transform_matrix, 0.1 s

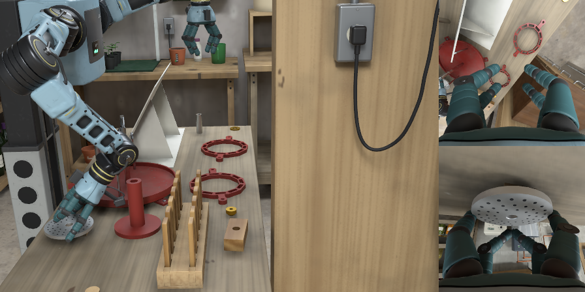R 86 -395 35, -65 -15 -74, 22 -98 0, 110, tips 19 -63 132, 19 63 132, -19 5 130, -19 -5 130. L 422 99 359, 0 0 -100, 88 48 0, 38, tips 19 27 131, 19 -27 131, -19 -27 131, -19 27 131. Base. Camera 459 -1495 596, 0 94 -33, 100 -1 -3
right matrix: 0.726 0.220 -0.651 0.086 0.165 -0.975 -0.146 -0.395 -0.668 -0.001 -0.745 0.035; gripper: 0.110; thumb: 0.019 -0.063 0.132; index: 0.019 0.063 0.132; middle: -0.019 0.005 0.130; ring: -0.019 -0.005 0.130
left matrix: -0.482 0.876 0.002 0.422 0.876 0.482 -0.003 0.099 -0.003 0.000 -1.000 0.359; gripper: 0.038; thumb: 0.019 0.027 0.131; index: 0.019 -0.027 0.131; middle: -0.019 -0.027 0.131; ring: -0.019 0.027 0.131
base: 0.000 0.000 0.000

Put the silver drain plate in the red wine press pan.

right matrix: 0.727 0.219 -0.651 0.086 0.164 -0.976 -0.145 -0.393 -0.667 -0.001 -0.745 0.044; gripper: 0.095; thumb: 0.019 -0.046 0.136; index: 0.019 0.037 0.136; middle: -0.019 -0.014 0.119; ring: -0.019 0.014 0.119
left matrix: -0.482 0.876 0.001 0.422 0.876 0.482 -0.003 0.099 -0.004 0.000 -1.000 0.359
